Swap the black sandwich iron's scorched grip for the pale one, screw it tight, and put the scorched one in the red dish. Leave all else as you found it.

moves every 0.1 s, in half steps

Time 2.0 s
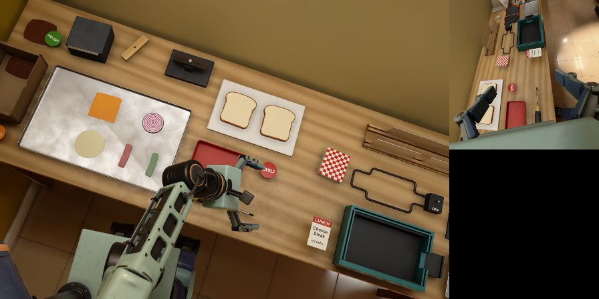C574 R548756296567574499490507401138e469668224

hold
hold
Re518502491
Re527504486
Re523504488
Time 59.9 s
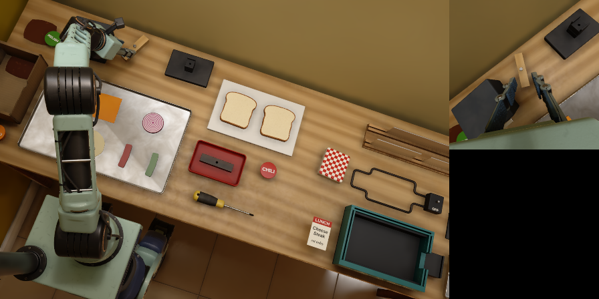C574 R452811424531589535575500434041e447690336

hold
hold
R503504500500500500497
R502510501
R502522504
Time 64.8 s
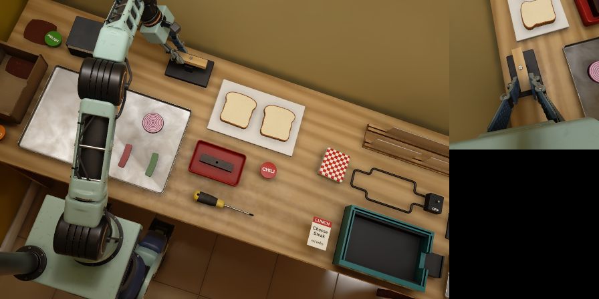C574 R497808420545588486471500404025e458709350

R500512500
R500510500
R500510500
R500510500
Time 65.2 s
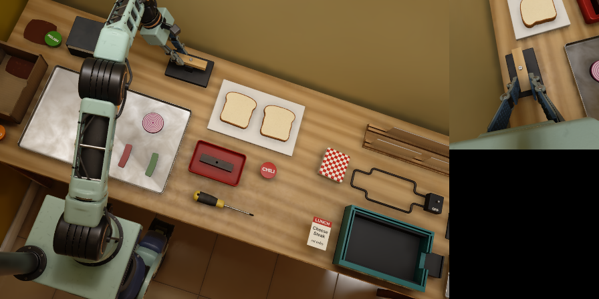C574 R497810420545588486471500404025e458710351

R500510500501498498500
R500510500
R500510500500500500500
R500510500
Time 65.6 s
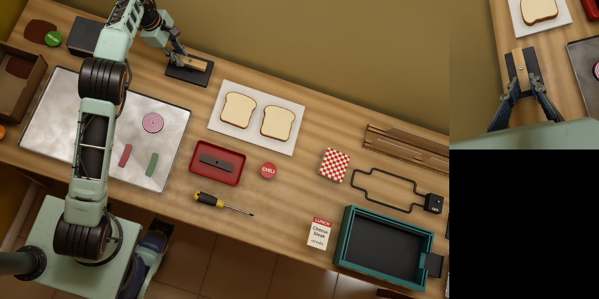C574 R497812420545588487472500404025e458711351

R500510500
R500500500
hold
hold
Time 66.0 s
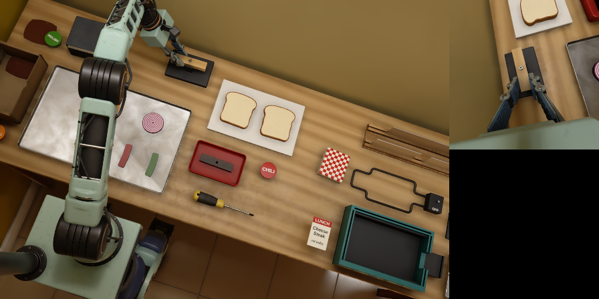C574 R497812420545588487472500404025e458711351

hold
hold
hold
R500500500500500500515
hold
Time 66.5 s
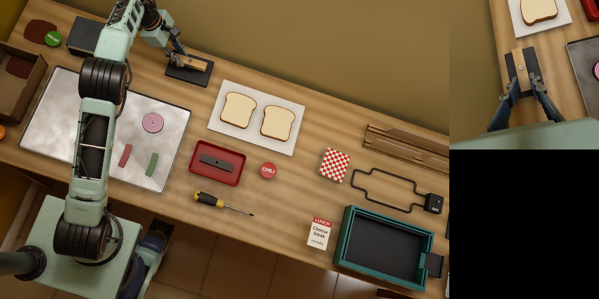C574 R497812420545588487472500404032e458711351

hold
hold
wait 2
R500498500
R500494500
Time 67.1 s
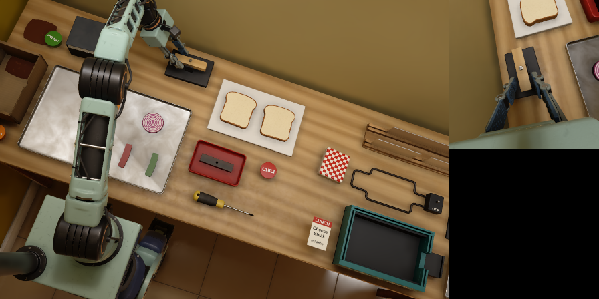C574 R497812420545588487472500404040e458711351

R500482500
R501468498499496504488
R505456497495484512500
R509452495493470520500
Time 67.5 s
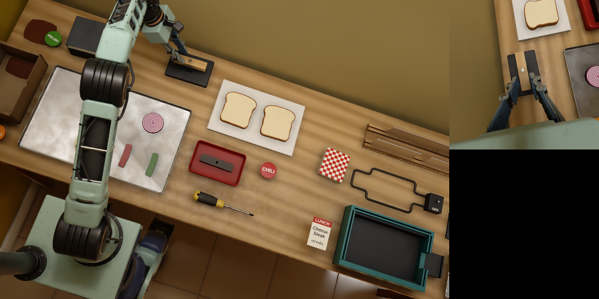C574 R498805419541591488480496402028e460707348

R515458492492450532500
R519470490490434541500
R522486489491428542500
R519500490495430540500
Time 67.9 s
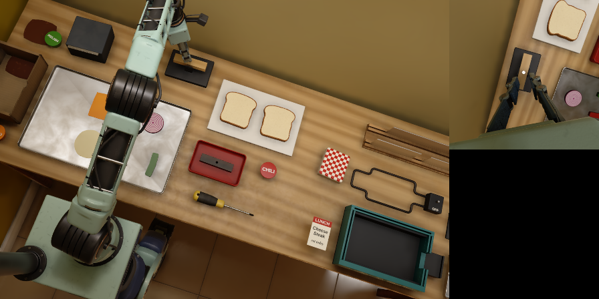C574 R502799417517598496530491405028e474701339

R515512492499438536500
R512518492503450528500
R507516495503470515500
R504508498502486507500
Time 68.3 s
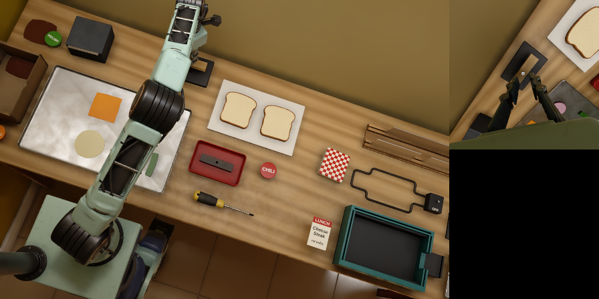C574 R504802416501600500559500419028e487703334

R500504500
hold
hold
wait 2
R502502501500500500492
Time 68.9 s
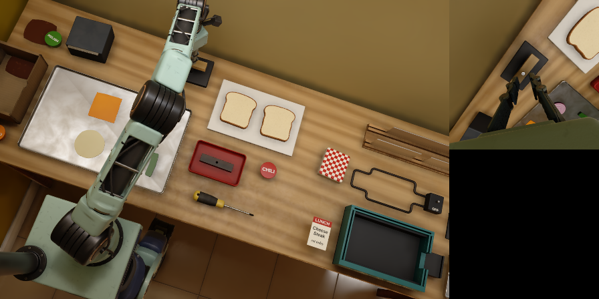C574 R504802416500600500559500419028e487704334

R502504501
R503506503
R505506504
R505508504
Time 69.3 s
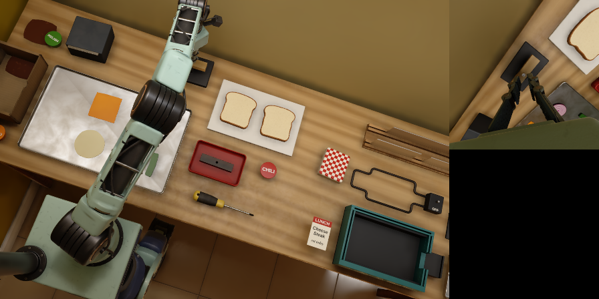C574 R505803417500600500559500419020e488705335

R505510504
R505510504
R503508503
R502508501
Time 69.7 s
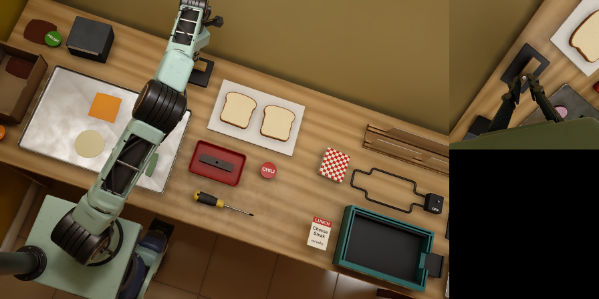C574 R505805417500600500559500419020e488707336

R502510501
R500510500
R500510500
R500510500
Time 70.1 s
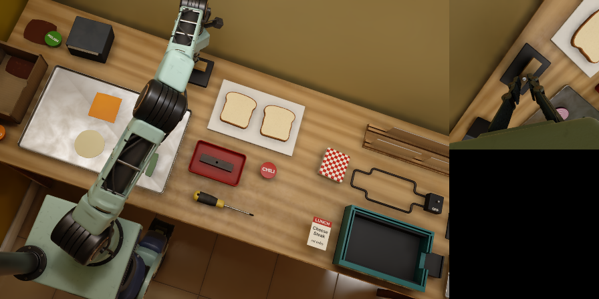C574 R506808417500600500559500419020e488708336

R500512500
R500512500
R501510498
R500500500
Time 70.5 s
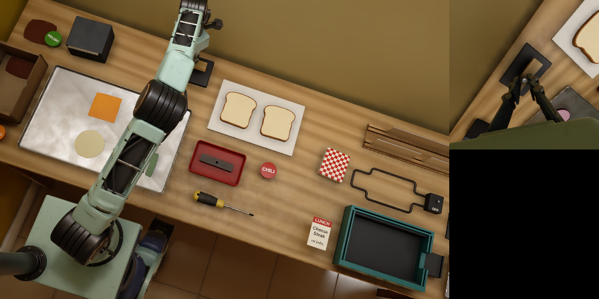C574 R505809418500600501559500419020e489708337

hold
R500500500
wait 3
R501498498
R501496498500500500480
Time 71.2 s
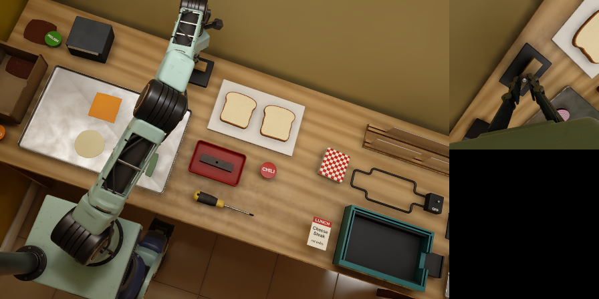C574 R506809417500600500559500419020e489708337

hold
hold
hold
hold
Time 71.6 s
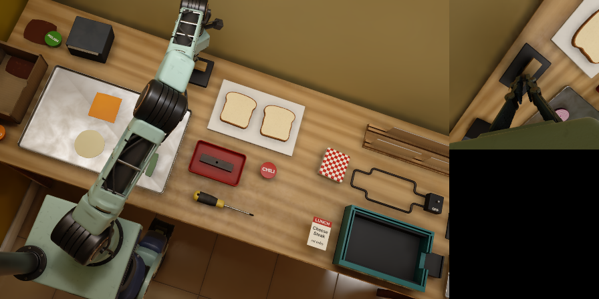C574 R506809417500600500559500419009e489708336

hold
R500500500500508500500
R500500500500546500500
R499500502500586500500
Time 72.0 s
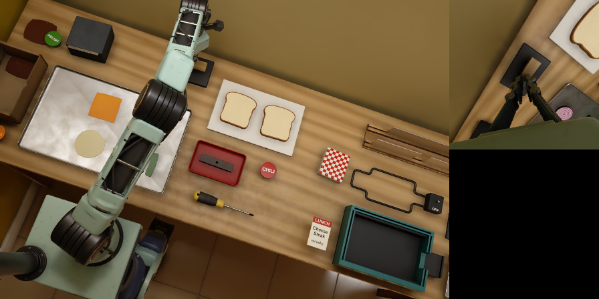C574 R506809417500600500547500412009e488707337

R500500500500606500500
R500500500500608500500
R500500500500610500500
R500500500500610500500
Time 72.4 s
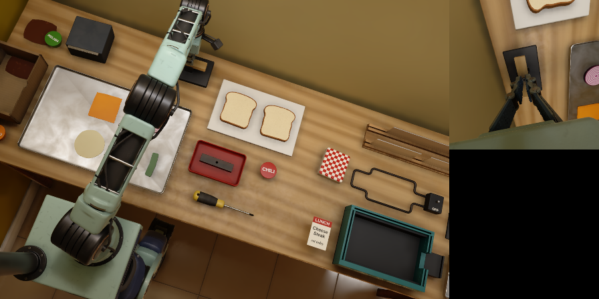C574 R506809417500600500469500405009e483706339

R498500499500610500500
R498500499500610500500
R498500499498608499500
R498500499498608499500
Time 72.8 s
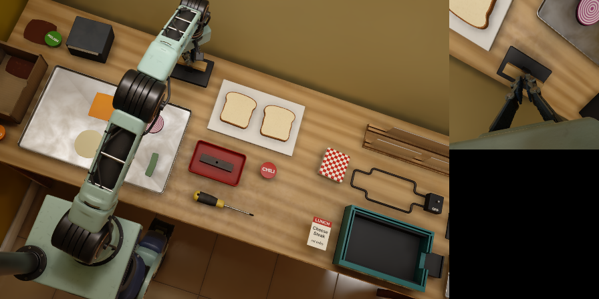C574 R506809418500600501409500459009e477705341

R498500499500610500500
R498500499500608500500
R498500499500608500500
R498500499500608500500
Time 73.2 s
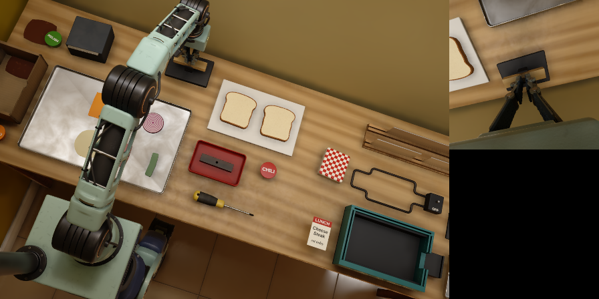C574 R506809418500600500408500540009e472705343

R498500499500608500500
R497500497500610500500
R496500499500608500500
R496500499500608500500
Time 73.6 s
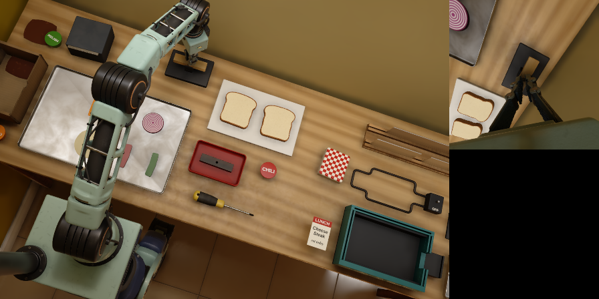C574 R506809417500600500467500594009e467706346

R496500499500608500500
R496500499500608500500
R496500499500610500500
R496500499500604500500
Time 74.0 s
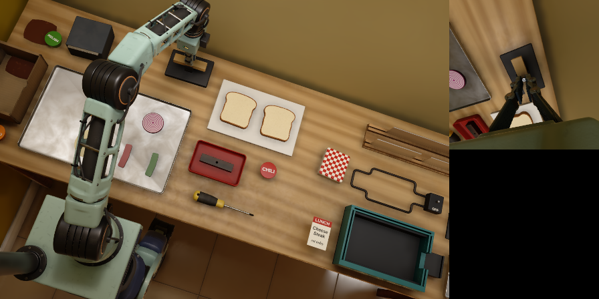C574 R506809417500600500547500588009e462708348

R497500500500562500500
R497500500500520500500
hold
hold
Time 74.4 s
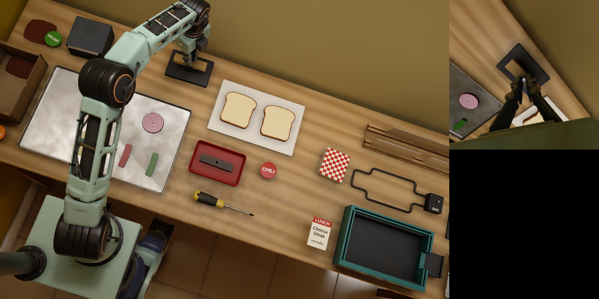C574 R506809417500600500570500572009e460708349

hold
R497498500
R497496500
hold
hold
R497500500500500500500
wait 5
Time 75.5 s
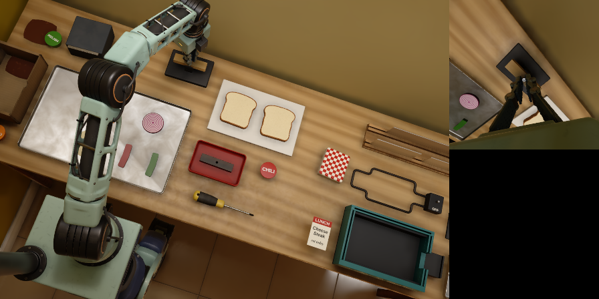C574 R506809417501600500570500571009e460708349

R497498500500488500510
R497496500499472502509
R498496499499438502500
R501500498500408500500
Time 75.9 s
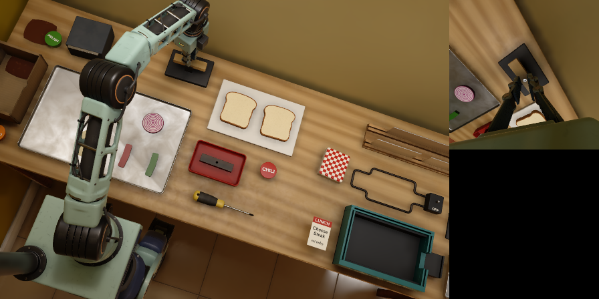C574 R505808417500600499551501586018e462708348

R501500498502392501500
R499500502502390501500
R502500501500390500500
R500500500498390499500
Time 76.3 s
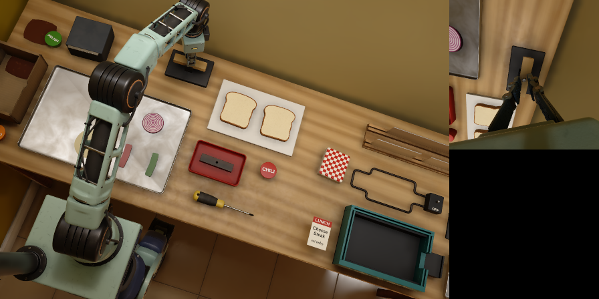C574 R506808417500600500472500596018e467706346

R500500500500388500500
R500500500499388502500
R501500498499390502500
R500500500500392500500
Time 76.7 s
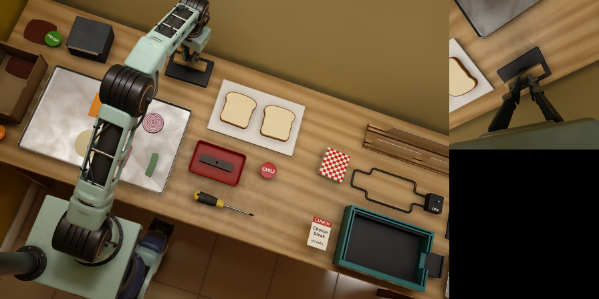C574 R506808417500600500410500544018e472705343

R500498500500390500500
R500500500500388500500
R502502501500390500500
R500500500500388500500
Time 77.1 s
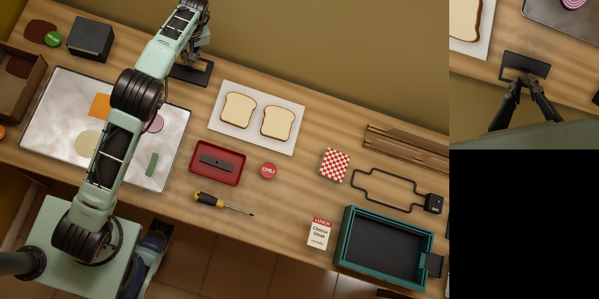C574 R506808417500600500408501462018e477705341

R500500500499392502500
R500500500499390502500
R500502500500390500500
R500500500500390500500
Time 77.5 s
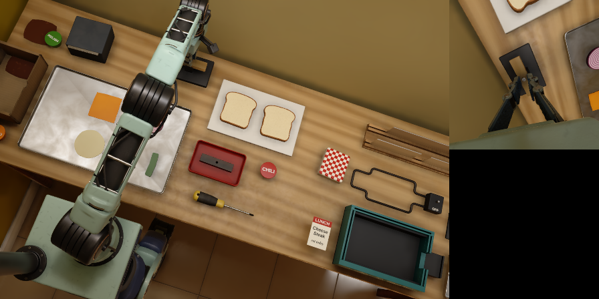C574 R506808417500600500466500406018e483706339

R500502500500390500500
R500502500500398500500
R500502500500438500500
R500500500500476500500
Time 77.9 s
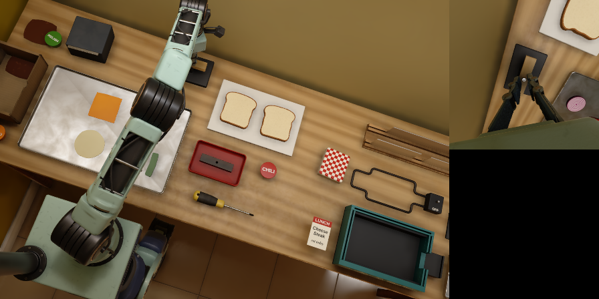C574 R506809417500600500533500406018e487707337

hold
R500500500500502500482
hold
hold
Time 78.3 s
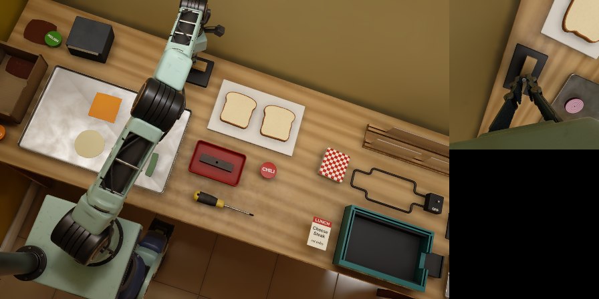C574 R506809417500600500534500406011e487707337

hold
hold
hold
R500500500500546500500
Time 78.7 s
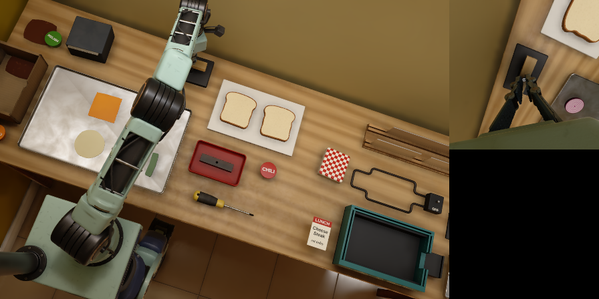C574 R506809417500600500534500406010e487707337

R500500500500592500500
R500500500500608500500
R500500500500610500500
R500500500500610500500
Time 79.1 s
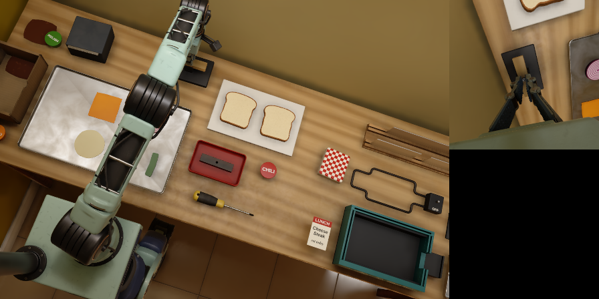C574 R506809417500600500461500408010e483706339

R498500499500612500500
R498500499500612500500
R498500499498608499500
R498500499498612499500
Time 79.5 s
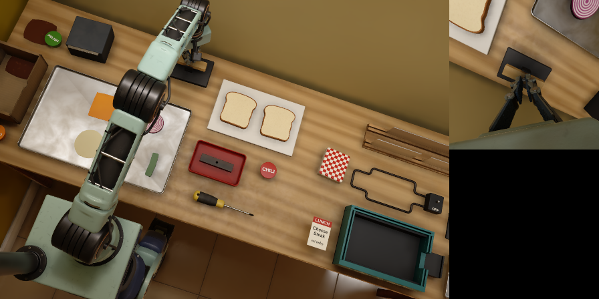C574 R506809418500600500405500467010e477705341

R498500499500610500500
R498500499500612500500
R498500499500612500500
R497500497500608500500
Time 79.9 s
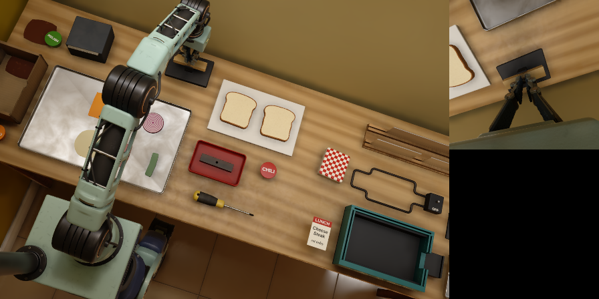C574 R506809418500600500412500548010e472705343

R497500497500610500500
R496500499498610499500
R496500499498610499500
R496500499500610500500
